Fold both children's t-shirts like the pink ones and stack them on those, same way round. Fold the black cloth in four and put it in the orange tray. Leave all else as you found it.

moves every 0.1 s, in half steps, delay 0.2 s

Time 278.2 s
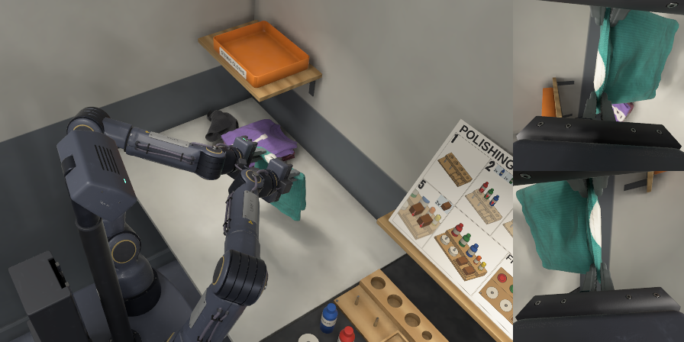C545 R538779520561546565531411534007e500734406 L515779541561545565469589467007e404733512

R492496518515518485500e501508546 L507494529513518486500
R492496518514518484500 L507494529514518484500
R492496518514516484500 L506494531512518483500
R492494518511516485500 L504496526511516485500
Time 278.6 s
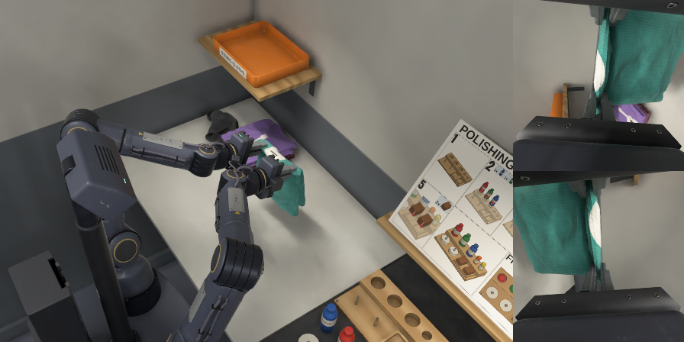C545 R536778524573533560525406521007e499735415 L516778548573533560475594479007e400733510

R494496508507510490500 L503498514508510491500
R497498501
hold
hold
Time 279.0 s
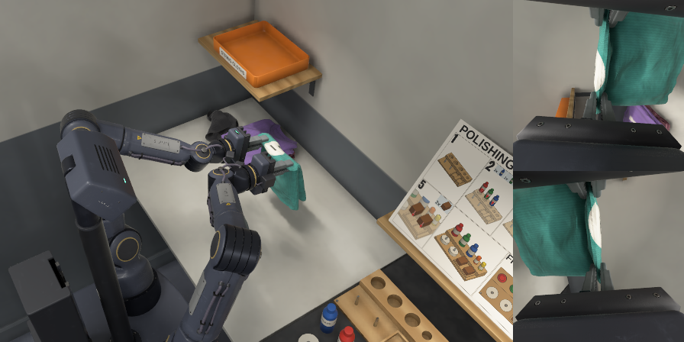C545 R535778528582521554517402512007e498737424 L518778554581521554482598488007e399733510

L499496497
hold
L499496497
R500498496 L500494496
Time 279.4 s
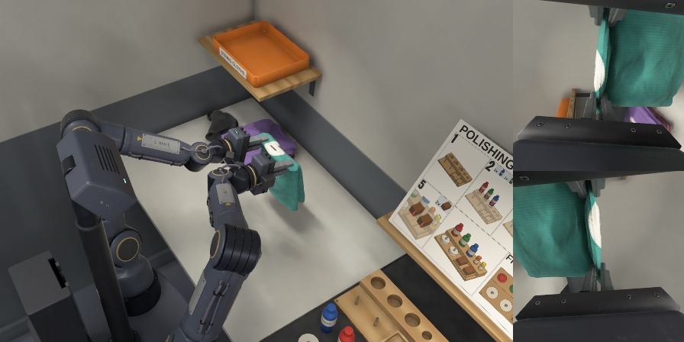C545 R535778528582521554517402512007e498737424 L518778554582521554483598489007e399733510

hold
hold
hold
hold
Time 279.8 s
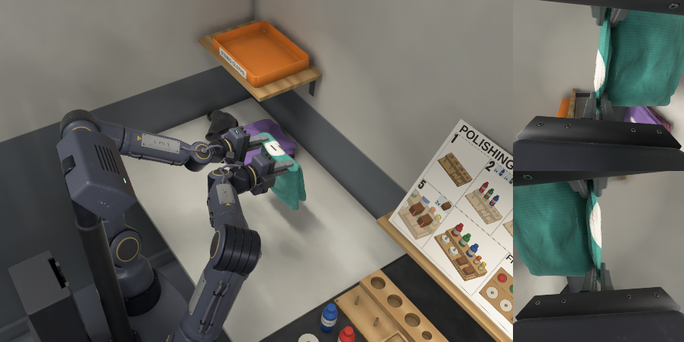C545 R535778528582521554517402512007e498737424 L518777554582521554483598489007e399733510

hold
hold
hold
hold
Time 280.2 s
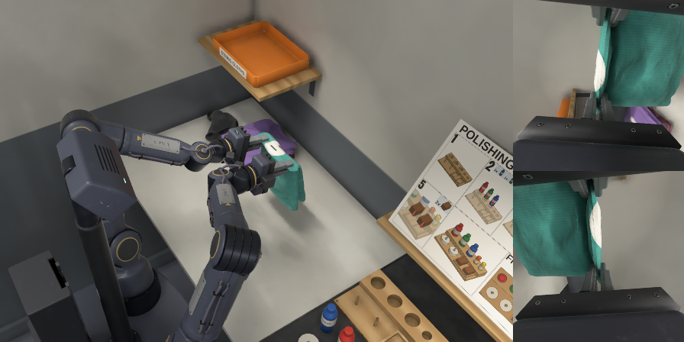C545 R535778528582521554517402512007e498737424 L518777554582521554483598489007e399733510

hold
hold
hold
hold
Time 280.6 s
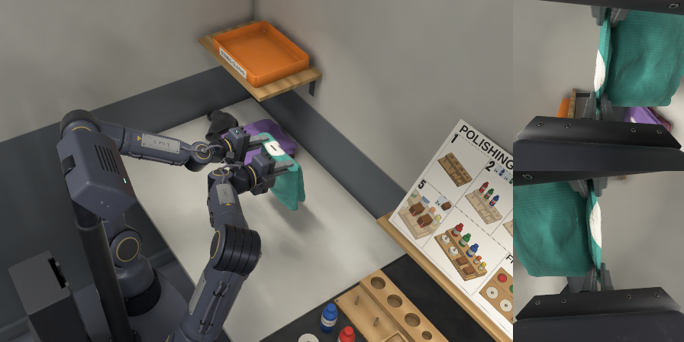C545 R535778528582521554517402512007e498737424 L518777554582521554483598489007e399733510

hold
hold
hold
hold
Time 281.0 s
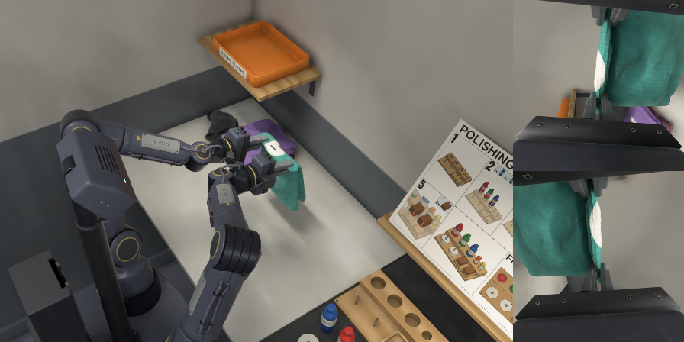C545 R535778528582521554517402512007e498737424 L518777554582521554483598489007e399733510

hold
B500502500
B500510500
L498498499 B500523500
B500536500
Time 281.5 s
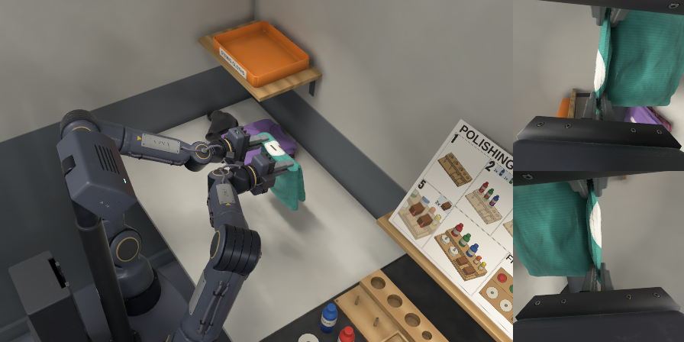C545 R535778528582521554517402512007e498737424 L518777554582521554482598489007e399733510

B500547500
B500555499
B500561499
B500564500
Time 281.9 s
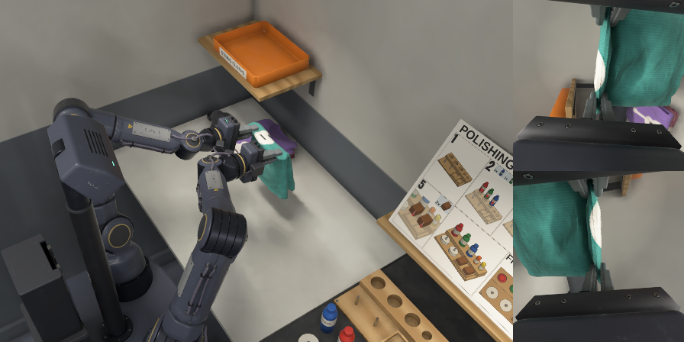C545 R526778542582521554517402512007e490737436 L509777568582521554482598489007e392733521

B500566500
R497498501 B500562500
B500557500
B500552500
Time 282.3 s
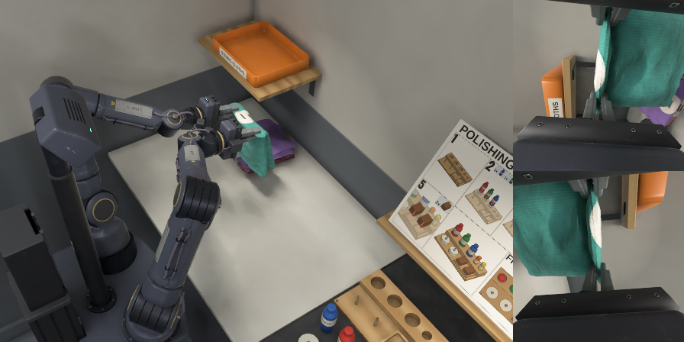C545 R511778565582521554517402512007e475737458 L493777591582521554483598489007e377733544

B500541499
B500530499
B500518500
hold
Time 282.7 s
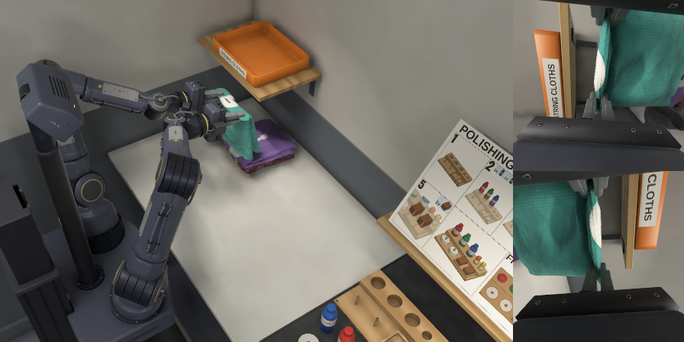C545 R500778582582521554517402512007e463737476 L482777608582521554483598489007e365733562

hold
hold
hold
hold
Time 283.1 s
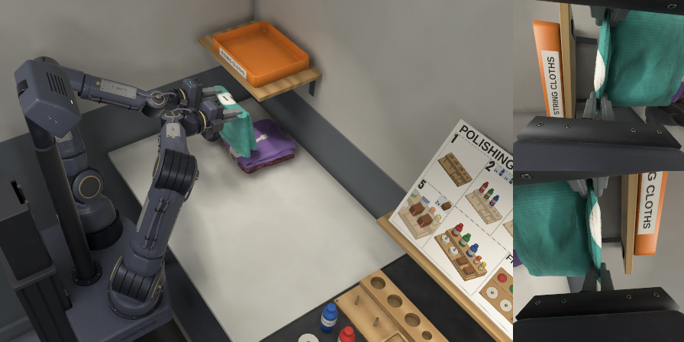C545 R498778583582521554517402512007e461737480 L481777609582521554482598489007e362733566

hold
hold
L499498497
hold
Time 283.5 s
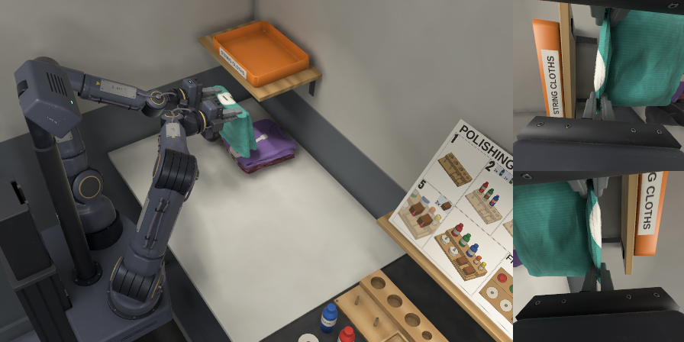C545 R498778584582521554517402512007e461737480 L481777610582521554483598489007e362733566

hold
hold
hold
hold
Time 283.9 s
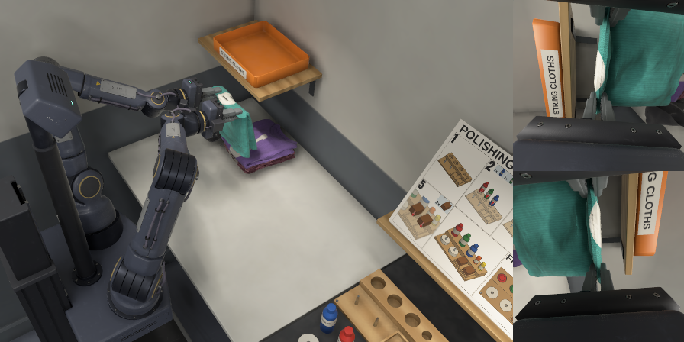C545 R498778584582521554517402512007e461737480 L481777610582521554483598489007e362733566

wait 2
R507500503503500497500 L507500503502500496500
R516502509504500495500 L517504507504500495500
R521506511504500495500 L523506512504500495500
R521506511504500495500 L524504510505500493500
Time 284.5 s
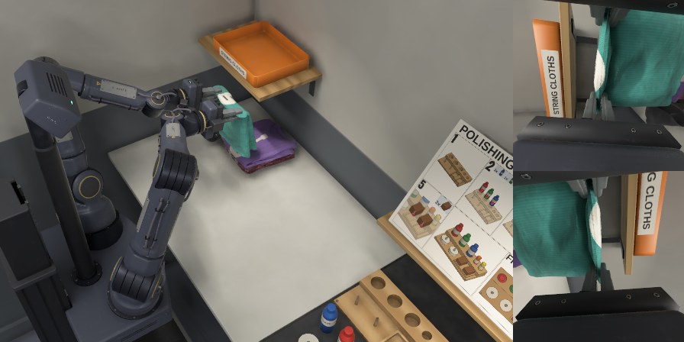C545 R499778584582520554516402511007e461737481 L481777610582520554483598489007e363733567

R523504512505500493500 L524504510505500493500
R525504513505500493500 L525506513505500493500
R527506514505500493500 L526506516505500493500
R526506516505500493500 L526506516505500493500
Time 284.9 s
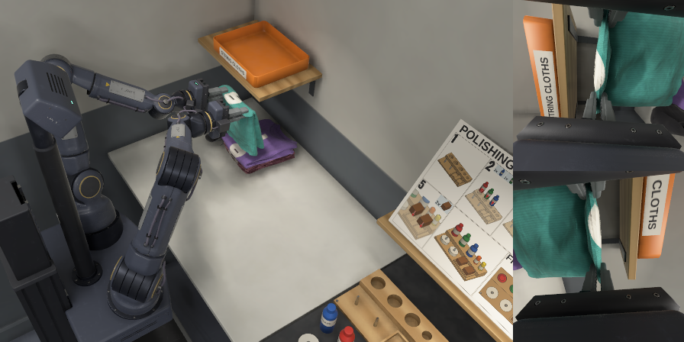C545 R504779587583515554513401508007e462739484 L487779613583515554487599492007e369735572

R528508516504500495500 L526506516503500493500
R530506515504500495500 L528506516503500493500
R531508518503500493500 L531506518505500493500
R531508520503498493500 L533510519505500493500
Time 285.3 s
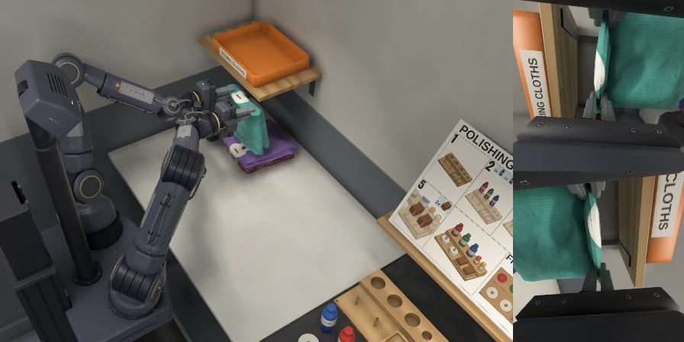C545 R510781591583510555509401505007e465741488 L493781617583510555492599494007e375737579

R532512521505498493500 L534510521505500493500
R537510520505500493500 L534510521505500493500
R535508520504500495500 L535508520504500495500e531534544
R532506521504500495500 L535506520503500497500e522546555
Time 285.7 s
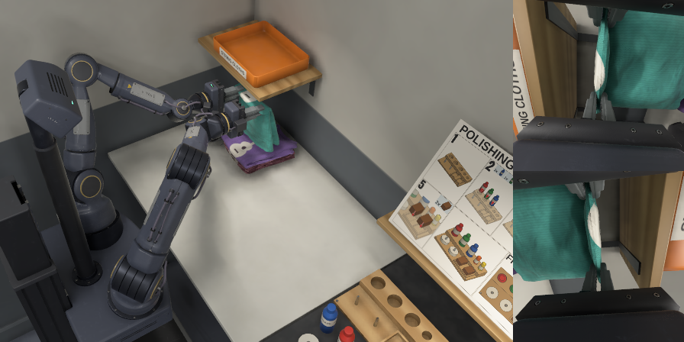C545 R517783596583505555504400503006e467745493 L500783622584505555496600497007e383741586

R531504520 L531502520502500496500e518546554
R531502518 L529502519502500496500e518540543
R530498515501500498500 L528500516e519534532
R529500515 L528500516e520534530
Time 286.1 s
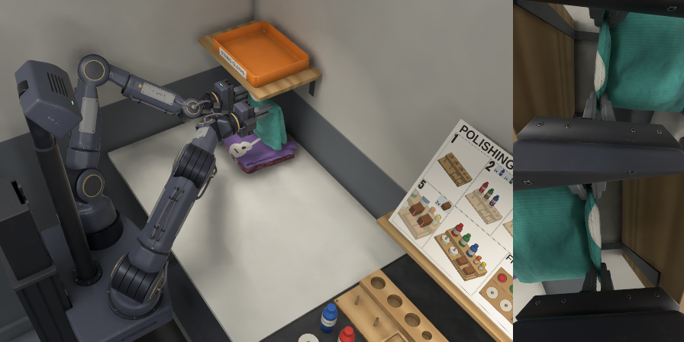C545 R524785601583502555502400501006e470750498 L507785627584502555498600499007e388749596

R528500516501500498500 L528498516503500499500e521532527
R526498516 L526498516e520532524
R526500516503500499500 L527500514501500498500e521532522
R524500515 L526502516e520530520
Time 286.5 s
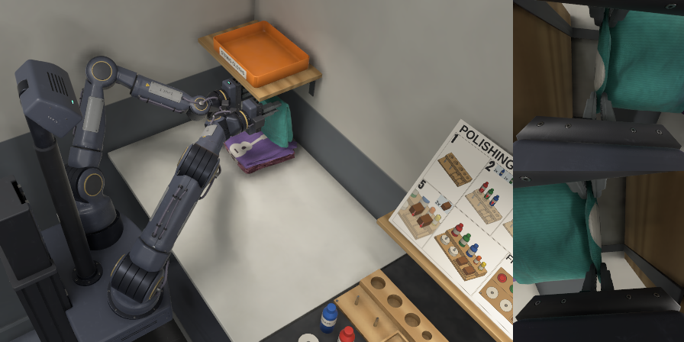C545 R531786605583501555501400501006e472753501 L513786631584501555499600500007e392756602

R523502517 L523502517501500498500e520524513
R521498518 L521502518e519522511
R520498515 L520498515
R519498512501500498500 L519498512
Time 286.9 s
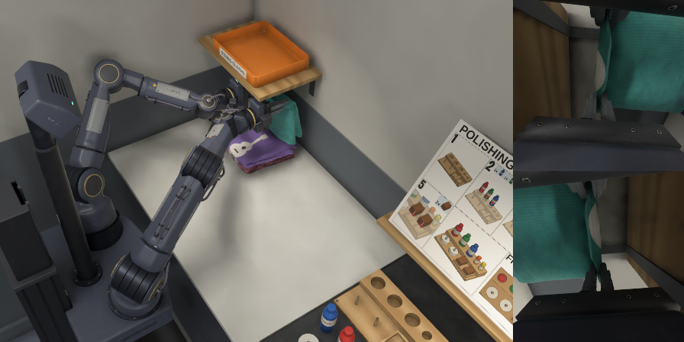C545 R537786608584500555501400500006e474757504 L519786634583500555500600500007e396762605

R510498507 L510496507
L503496499
hold
hold
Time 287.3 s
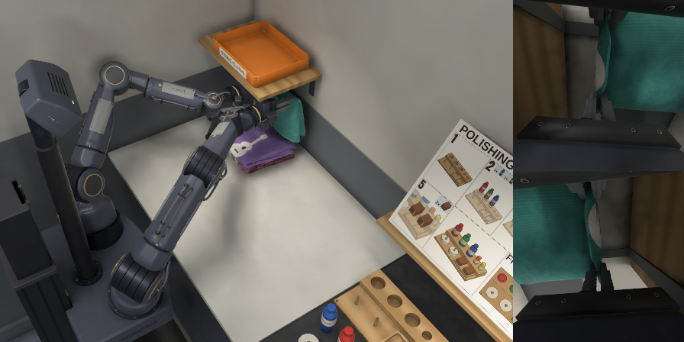C545 R540786611583500555500400500006e475760507 L523786637583500555500600500007e399764606

hold
hold
hold
hold
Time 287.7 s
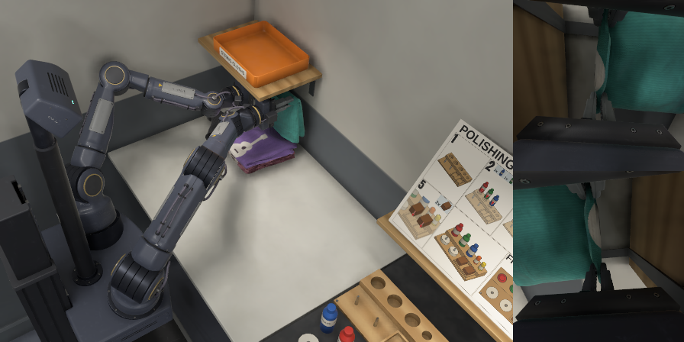C545 R540786611583500555500400500006e475760507 L523786637583500555500600500007e399764606

hold
hold
hold
hold
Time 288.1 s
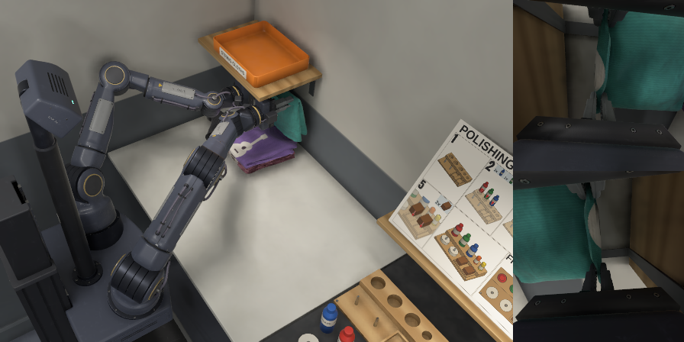C545 R540786611583500555500400500006e475760506 L523786637583500555500600500007e399764606

hold
hold
hold
hold
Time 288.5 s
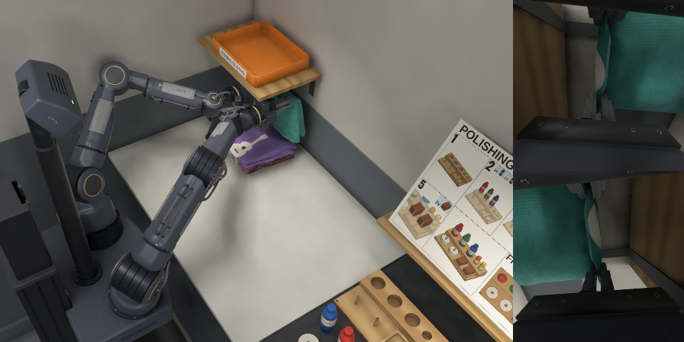C545 R540786611583500555500400500006e475760506 L523786637583500555500600500007e399764606

hold
hold
hold
hold
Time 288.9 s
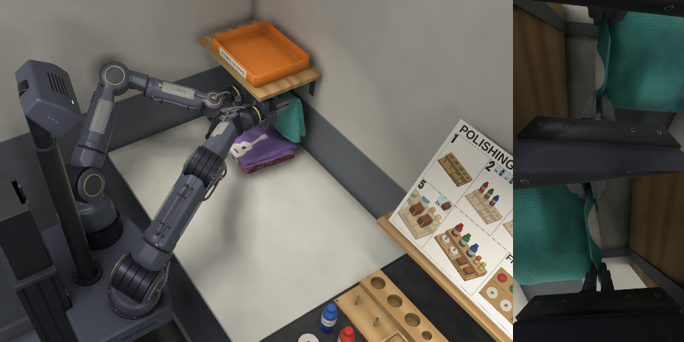C545 R540786611583500555500400500006e475760506 L523786637583500555500600500007e399764606

hold
hold
hold
hold
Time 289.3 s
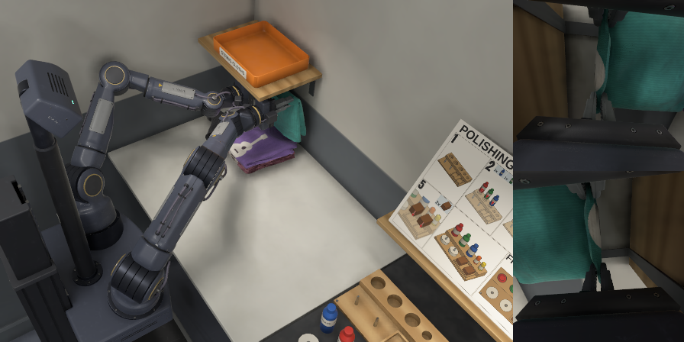C545 R540786611583500555500400500006e475760506 L523786637583500555500600500007e399764606

hold
hold
R498502495498500504500 L498502495498500504500
R496506494495500507500 L496506494495500507500
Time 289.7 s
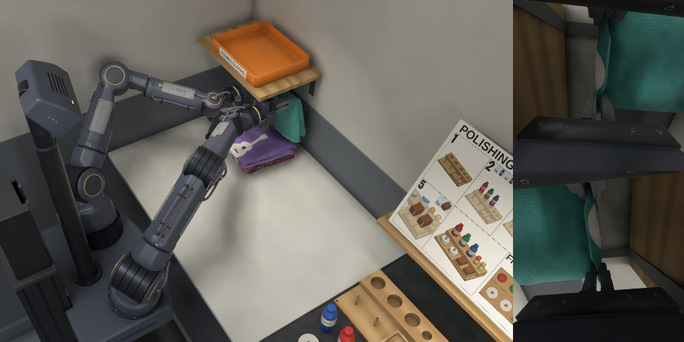C545 R540786611583500555500400500006e475760506 L523786637583500555500600500007e399764606

R496508494494500508500 L496506494495500507500
R495508496494500508500 L495506496496500509500
R495508496496500509500 L495508496496500509500
R495508496496500509500 L494506493494500508500
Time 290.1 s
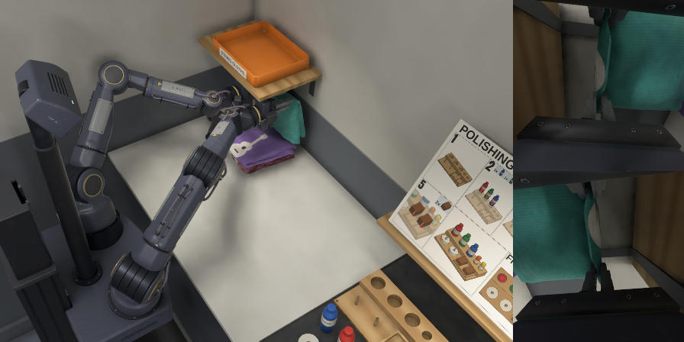C545 R540788611583505555504400503006e475759506 L523788637583505555496600497007e398762605

R496510494494500508500 L494508493494500508500
R496508494494500508500 L495506496495500507500
L498504495498500506500
L499500497
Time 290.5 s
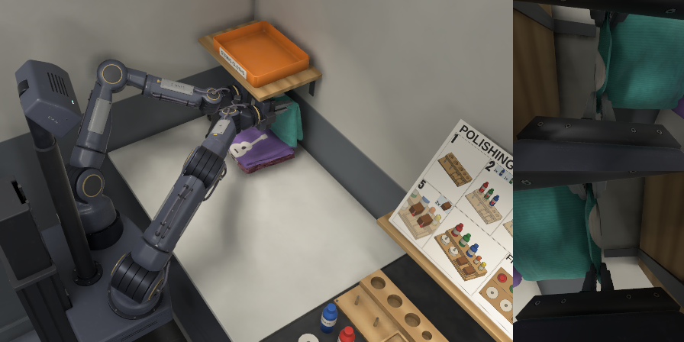C545 R539790610583513555511401507006e475758505 L522790636583513555490599493007e398759602

hold
hold
hold
hold
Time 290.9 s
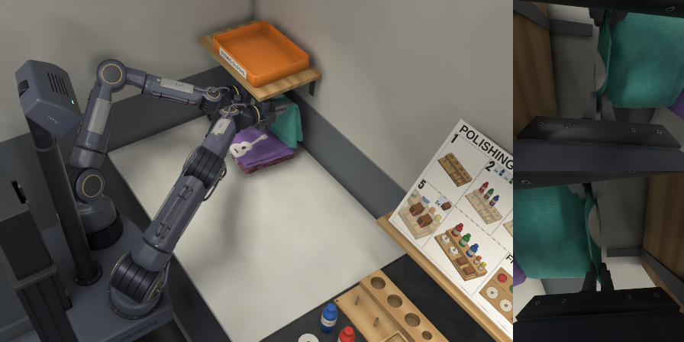C545 R539791610582516554513401509006e475758505 L522791636582515554487599492007e398758601

hold
Le508486486
Le514472469
L500498496e517470461
Le518474464
Le517476466
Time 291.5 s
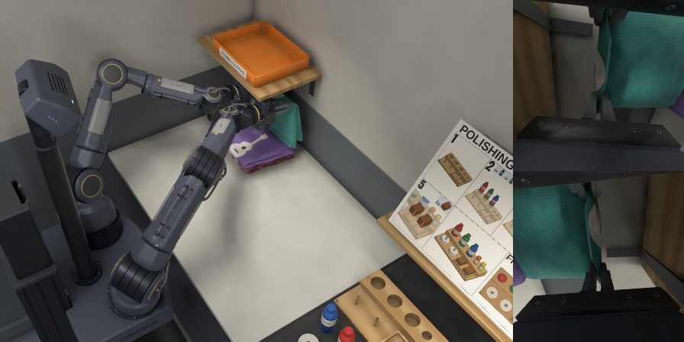C545 R538791610582516554513401509006e475758505 L522790636582515554487599492007e399755598

L499496497e518476464
Le517480466
Le520482465
Le519484467
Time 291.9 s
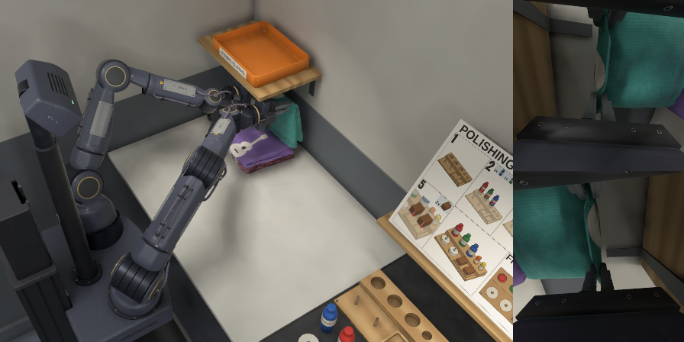C545 R539791610582516554513401509006e475758505 L522791636582515554487599492007e403748589

Le518486469
hold
hold
hold
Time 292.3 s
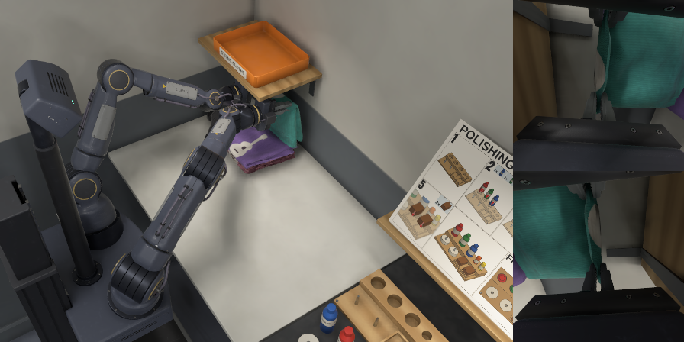C545 R539791610582516554513401508006e475758505 L522791636582515554487599492007e406746584

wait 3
R499498497
R497506497 L497506497
R498514495499500502500 L497514497499500502500
R498518495 L495516496
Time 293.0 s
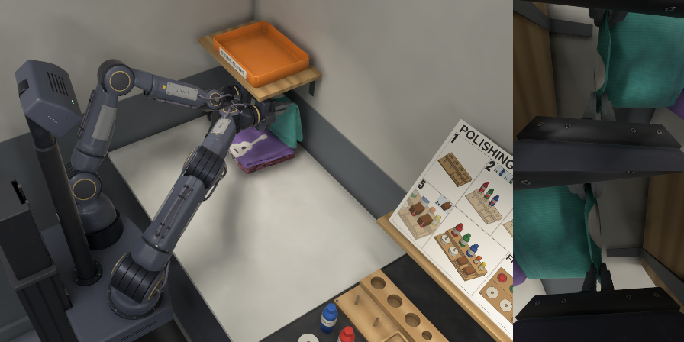C545 R538791610582516554513401508006e475758505 L521791636582515555487599492007e406746583

R496516494498500504500 L496516494499500502500
R492516494 L494516493498500504500
R492514494498500504500 L492514492498500504500
R491514492497500503500 L489512491498500504500
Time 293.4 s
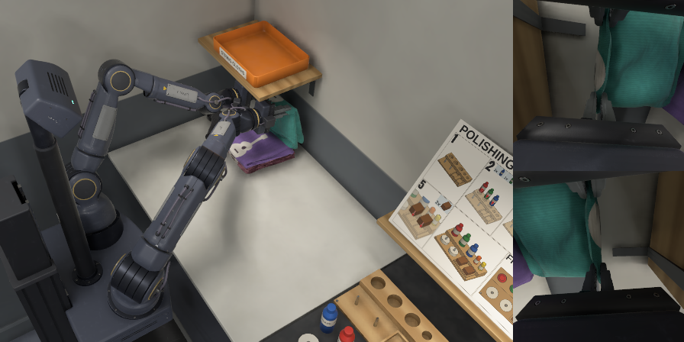C545 R538795610582518554515402510006e475758505 L521795635582517554486598490007e407746584

R487512490497500503500 L487512490498500504500
R483510488498500506500 L485512489498500506500
R480510485498500506500 L481510488496500505500
R480512485498500506500 L480512485496500505500
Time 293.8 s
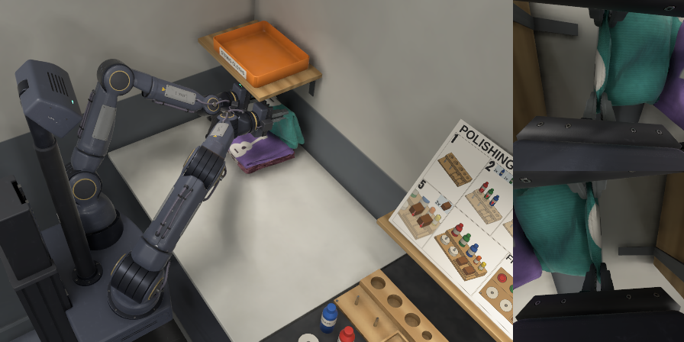C545 R536798608582521554517402512006e475758504 L519798634582521554483598489007e406746583

R480514485497500507500 L479514484497500507500
R480516485495500507500 L479516484497500507500e495490487
R479516484495500507500 L480514485495500507500e495492487
R479518484494500508500 L480518485494500508500e494492489
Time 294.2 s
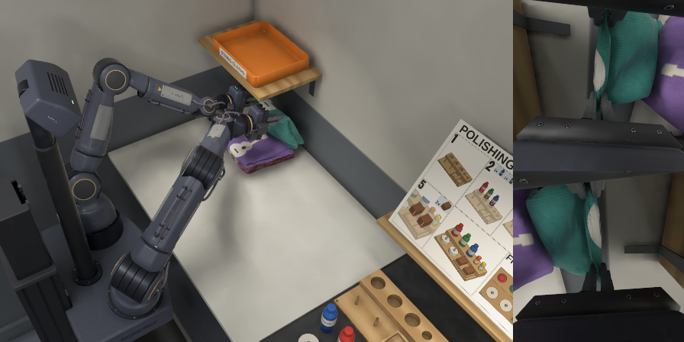C545 R532801605580526553522403514006e474756502 L515801631580526553478597486007e404744582

R479518484494500508500 L478518486494500508500e493492491
R479520484494500508500 L477520483494500508500e494492489
R477522483493500510500 L478522482493500510500
R477522483493500510500 L477524483495500511500
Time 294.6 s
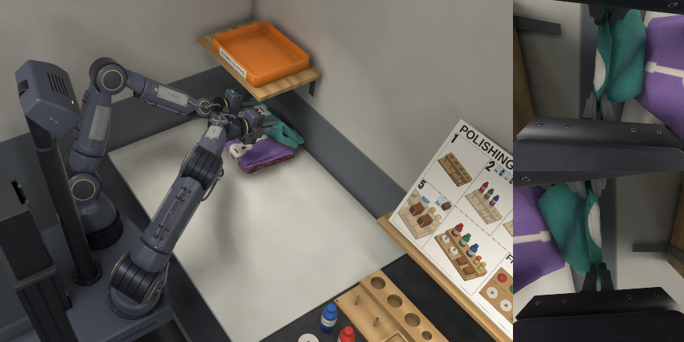C545 R527805603579532552527405518006e474754501 L510805629579532552473595482007e402742579

R479522484493500510500 L479520484495500511500
R485514489 L485514489495500507500
hold
R499500497
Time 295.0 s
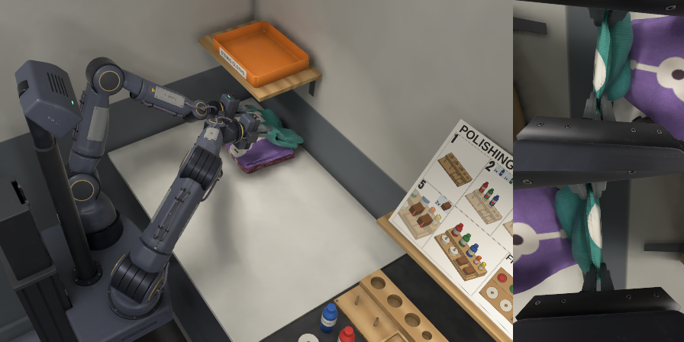C545 R523810600576540551533408522006e474753499 L506810625576540551466592478007e401740577

hold
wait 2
L498500499
hold
hold
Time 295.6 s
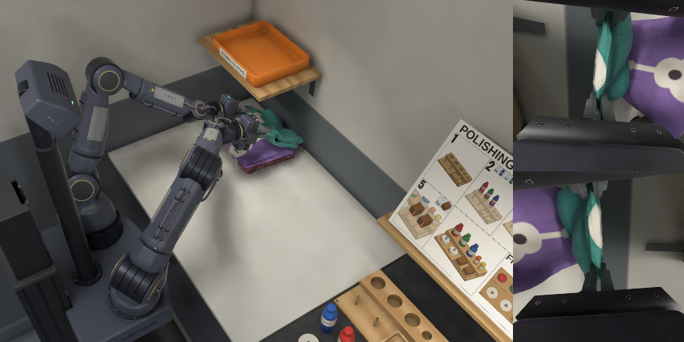C545 R522810600576540551534409523006e474753499 L506810625576541550466591477007e400740577

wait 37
R491502492498500504500 L489504491498500504500
R480508485498500506500 L480508485498500506500
R476510481497500507500 L478508482498500506500
R477512483495500507500 L478510486496500505500
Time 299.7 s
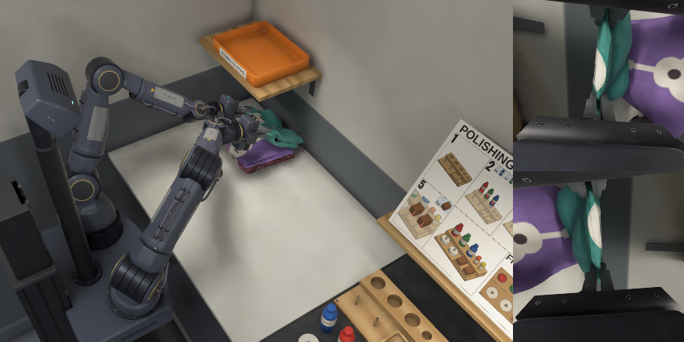C545 R522811599576541550534409523006e473752499 L505811625576542550466591477007e400740576

R480512485495500507500e504498495 L478512486495500507500
R480512487495500507500e506500496 L478514486497500507500
R480512485497500507500 L481514483497500507500
R482514486497500507500 L481514488497500507500
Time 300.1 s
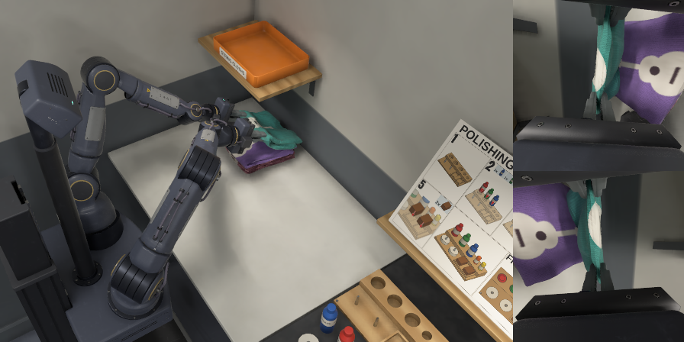C545 R517813596574546549538411526006e473751497 L500813622574546549462589474007e398738575

R481516488496500505500 L481514488495500507500
R483516488496500505500 L483516488495500507500
R481518488495500507500 L483518488497500507500
R484520487497500507500 L484520487497500507500
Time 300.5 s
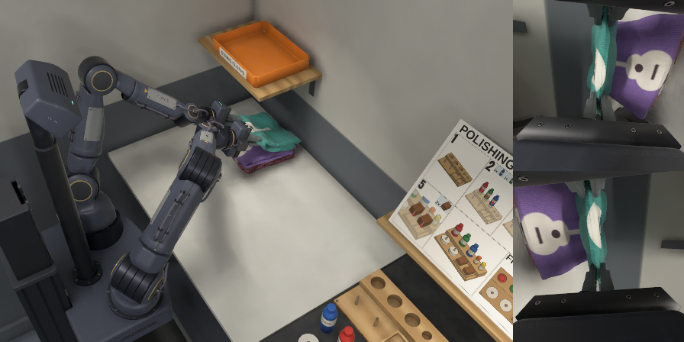C545 R514816593572551548542414528006e473750496 L496817619572551548458586472007e396737573

R485520489497500507500 L483520488495500507500
R487520490495500507500 L487520490495500507500
R487520490495500507500 L489520491495500507500
R489518491498500506500 L489520491498500506500
